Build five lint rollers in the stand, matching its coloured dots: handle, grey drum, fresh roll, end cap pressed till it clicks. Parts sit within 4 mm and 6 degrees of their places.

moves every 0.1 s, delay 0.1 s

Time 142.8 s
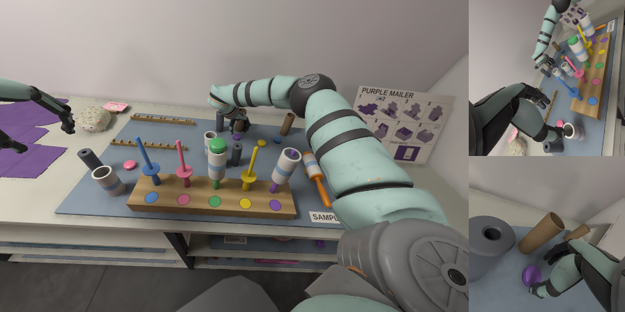C546 R513606390500600500587500549048t513509605i518570606m503570605e545534331 L426547301499600500446499416048t513491604i518430605m503430605e379526222 E471537

R500514500t500504500i500498500m500497500
R501508499t500510500i500492500m500492500
R501502498t500511500i500488500m500489500
R501499498t500503500i500498500m500499500
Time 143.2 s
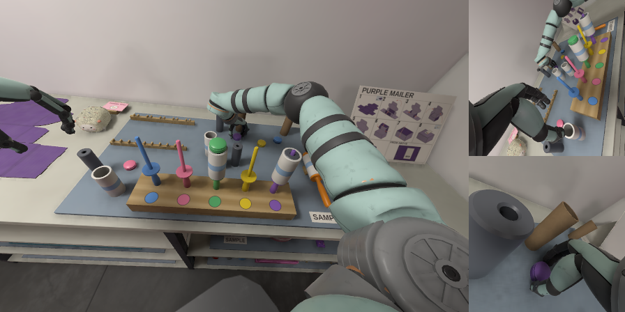C546 R513612390500600500587500549038t513514605i518565606m503565605e543538331 L426547301499600499446499416048t513491604i518430605m503430605e379526221 E471537

Rt500505499i500498499m500499499
hold
Rt500506499i500496499m501497500
R501497499i500496500 L500499500t500498500
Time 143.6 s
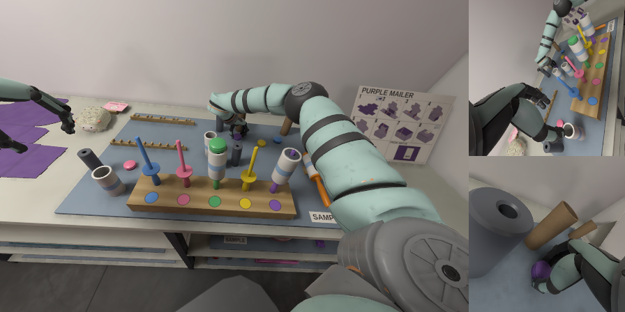C546 R513612390500600500587500549033t513517604i518563605m503563605e543538331 L426547301499600500446499416048t513491604i518430605m503430605e379526221 E471537

R501490499e501501500 L497503503t500494500i500503500m500502500
R500480499 L493508507t500498500i500502500
R500467499500501500500t501505499m500497499 L488515513t500496500i500503500
R501455498500502500500 L482521519500499500500t499501500i500501500
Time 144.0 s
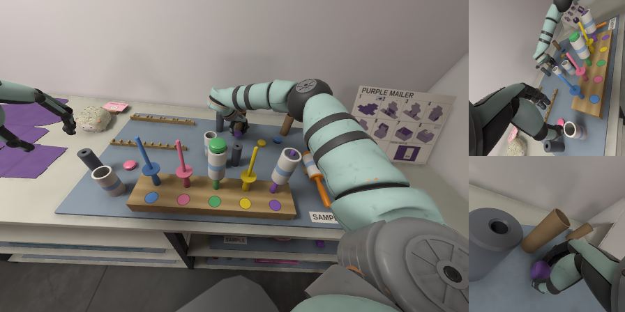C546 R513606390500600500587500549033t513517604i518563605m504563606e544536331 L423550304499600499446499416043t513488604i517432605m503432605e379528222 E471537

R502449496500503500500 L478526524
R503447491500503500500 L476528526501499500500i500499500
R507450481500504500500 L476529527
R511456470500505500500 L476529527
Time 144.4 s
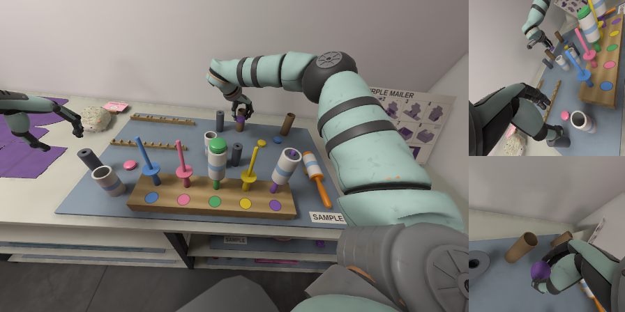C546 R514584387500600501589500545033t513517604i518562605m504562605e547523329 L413563315500600499447499415043t512488604i517433605m503432605e379536227 E471537

R515463462499506500500 L476529527501499501500
R516468457499506500500 L476530527
R517473453499506500500 L479529524501499500500
R518477452499506499500 L482527520
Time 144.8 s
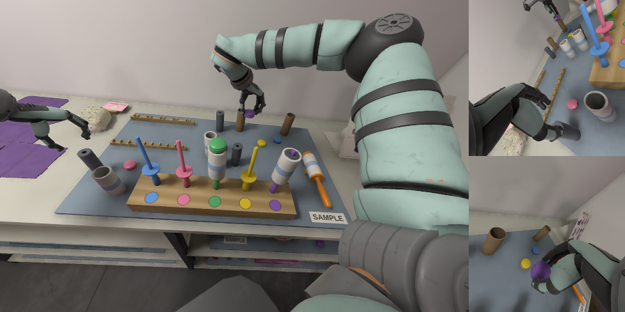C546 R520569371499600501593501537033t513517604i518562605m504562605e559509323 L402576327500600499448500415044t512489604i517432605m503432605e382544236 E471537

R518479451499506499500 L488521513501499501500
R518479450499506500500 L494514506
R518479450499506500500 L499506501
R518479450498506499500 L500500499
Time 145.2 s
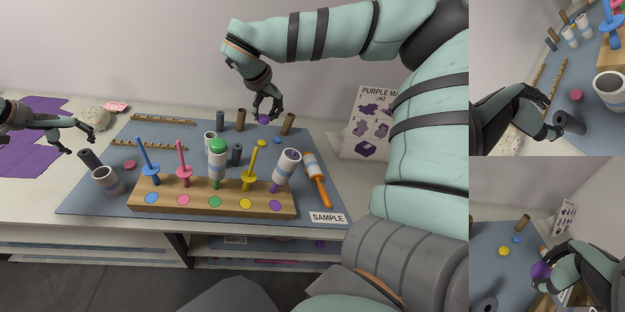C546 R528560349499600501596501529033t513517604i518562605m504562605e572501315 L398585332500600500449500414044t512489604i517432605m503432605e386550241 E471537

R517480451498506499500
R517481451499506500500
R517484453499506499500
R516487456499506499500
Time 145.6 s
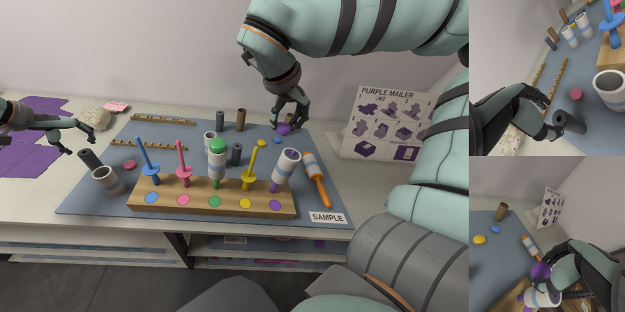C546 R535552328499600501598501521033t513517604i518562605m504562605e582497307 L397585333500600500449500414044t512489604i517432605m503432605e386551241 E471537

R511493467e511502494
R507500480499503499500
R504502491
R501500497
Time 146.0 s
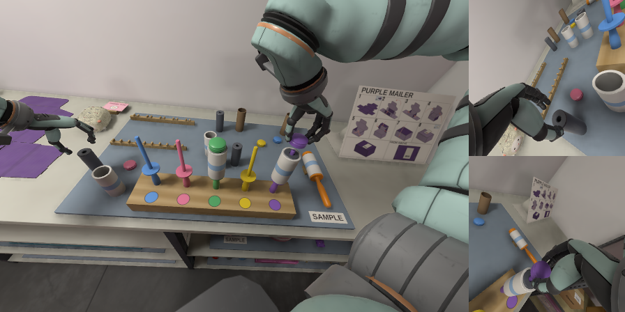C546 R540550316500600501599500516033t513517604i518562605m504562605e588497303 L397585333500600500449500414044t512489604i517432605m503432605e386551242 E471537

R500498498499500500500
hold
hold
hold
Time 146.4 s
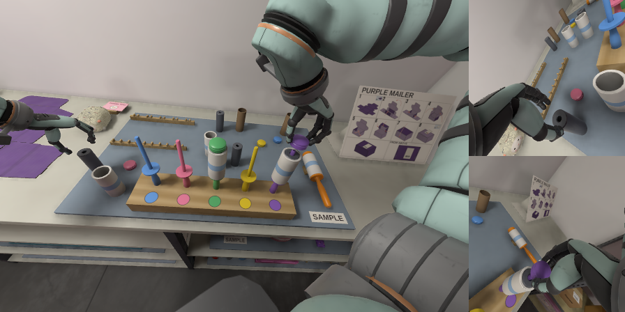C546 R540550316500600500599500516033t513517604i518562605m504562605e588497303 L397585333500600500449500414044t512489604i517432605m503432605e386550241 E471537

hold
hold
hold
L500498498
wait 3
R500505499501500499500 L501503498
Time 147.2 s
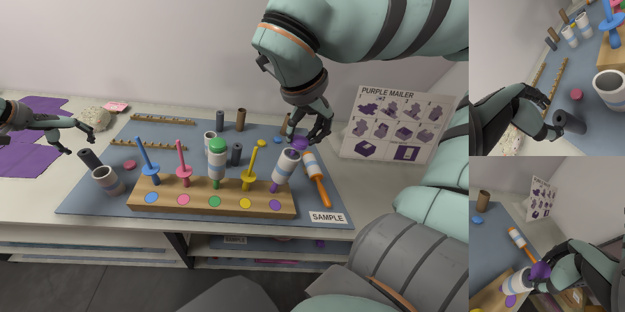C546 R540550316500600500599500516033t513517604i518562605m504562605e588497303 L397585332500600500449500414044t512489604i517432605m503432605e385550241 E471537

R499512499 L501508497
R498512499501500499500 L500512498
R499509498 L500514498
R501506498 L500512498
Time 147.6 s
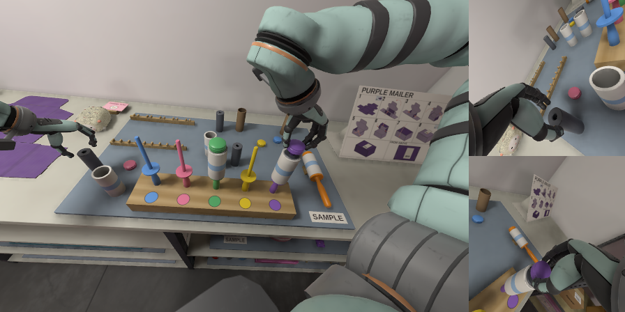C546 R539554316501600501599499516033t513517604i518562605m504562605e587499306 L397589332500600500449500414044t512489604i517432605m503432605e385552241 E471537

R501505499 L501509498t500497500i500503500m500503500
L501504499t500492500i500508500m500509500
L501501499t500494500i500507500m500506500
Lt501495500i500503500m500501500
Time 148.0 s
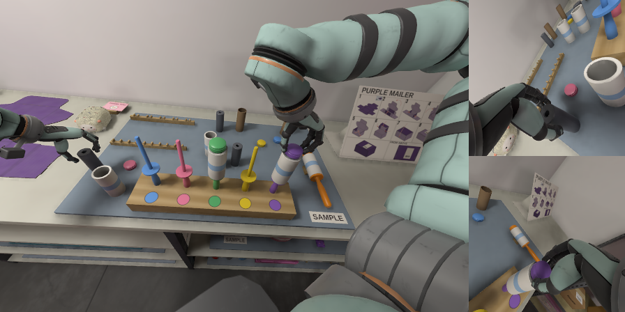C546 R539557316501600501599498516033t513517604i518562605m504562605e586500307 L397594332500600500449500414038t512486604i517435605m503436605e385555240 E471537

L500499499t500500501i500501500m500502500
Lt500502500m500505500
Li501500500
Lt500497500i500501500m500500499
Lt501492499i500503500
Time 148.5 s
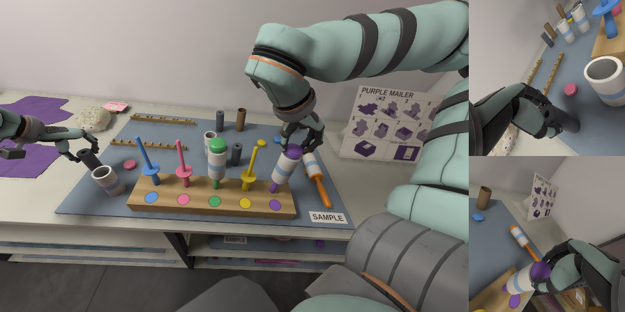C546 R539557316501600501599498516033t513517604i518562605m504562605e586500307 L397594332500600500449500414032t513485605i518439605m503441606e385555240 E471537

Rt500515497i499491498m500494498 Li500502500
R501501499t502529491i499481495m500490497 Lt500495499m500501500
R501503499t504540482i499474490m500485495 Li500502500m500503500
R500506500i499474490
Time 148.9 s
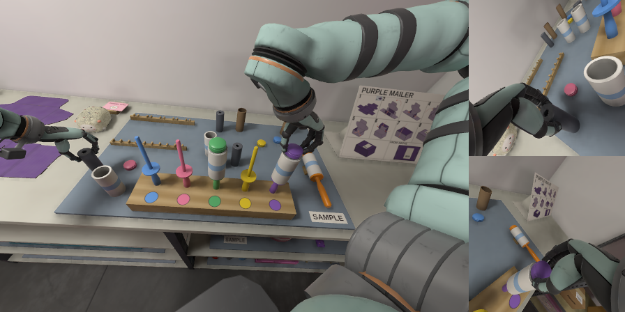C546 R539557316501600501599498516030t513519604i518561605m503562605e586501307 L397594332500600500449500414030t513482604i518439605m503439605e385555240 E471537

R500508500i499474490m501484494 Li500503499
R501510500t504536483i499476491m501485495
R502511500t504534485i499478493m501487497
R503511501t503531488i498481495m501489498
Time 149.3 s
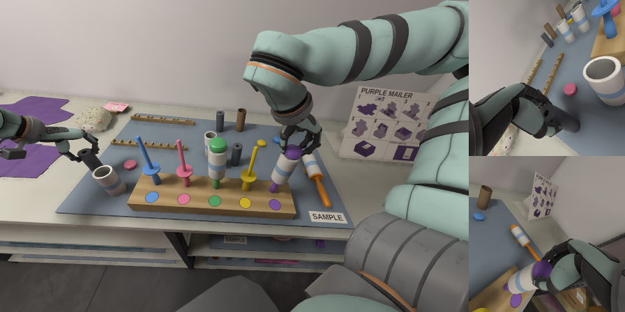C546 R539559317501600502599498516028t513520604i519560604m503561604e586502309 L397594332500600500449500414030t513482604i518439605m503440605e386555241 E471537

R503508502t502528490i498483495m501490498
R503503502t502526491i498484496m501490498
R503498501t502525492i499484496m501491498
R503493500t502524492i499485496
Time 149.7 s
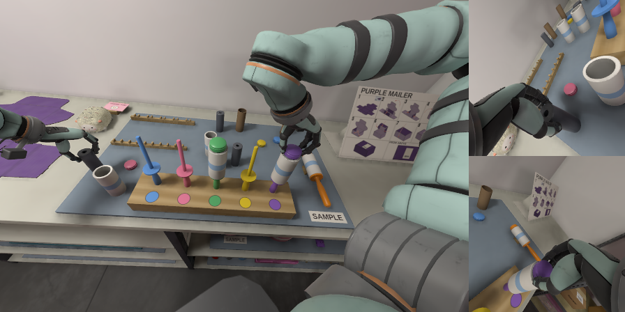C546 R539558317502600502599498516028t513520604i518560605m503561604e586501309 L397594332500600500449500414030t513482604i518440605m503440605e386555241 E471537

R502491499t502523493m501491498 Lt500495500
Rt502522494i499486497
Rt502523493i499485496 Lt500494499
L500498498500500499500
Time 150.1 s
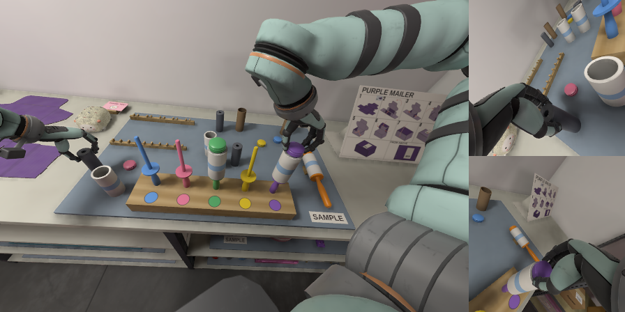C546 R539556316501600501599499516029t513519604i518561605m503561605e587500306 L397594332500600500449500414030t513482605i518440605m503440605e385555240 E471537

Rt501522493 Li499503500
Rt502523493 L501499499
Rt502524492i500484496
R500500499t501519495i500488497m501492498 L501494499
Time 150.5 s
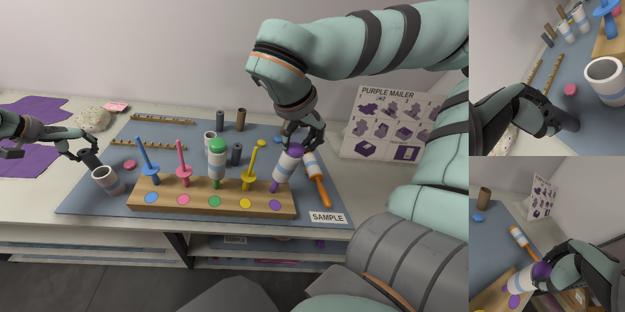C546 R539556316501600501599498516029t513519604i518561605m503562605e587500306 L397594332501600500449500414029t513482604i518439605m503440605e385555240 E471537

R500503499t501515496i500490498m501494498 L500486499
R500503499t500508498i499495499m500497499 L500475499
R501500499t500501500i499500500m499500500 L501461499e501478504
R501498499t500499500i499501500m500501500 L501451498
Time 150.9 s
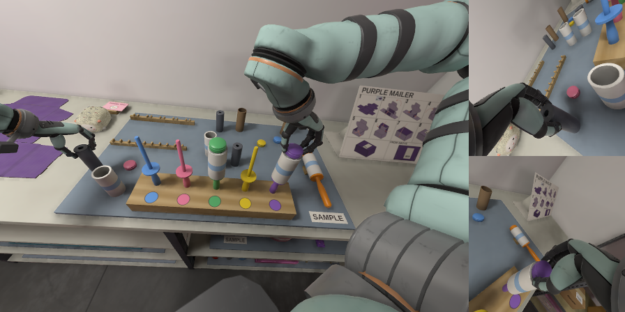C546 R539558316501600501599498516030t513519604i519561605m503562605e586501307 L397588332501600500449500414030t513482604i517439605m503440605e385552241 E471537

Ri500501500m500502500 L501447498
R500493498t500499500i500502500m500502500 L500445499
R500483498t500498500i500503500m500503500 L500445499
R498480502500499500500t500493500i500506500m500505500 L502445498
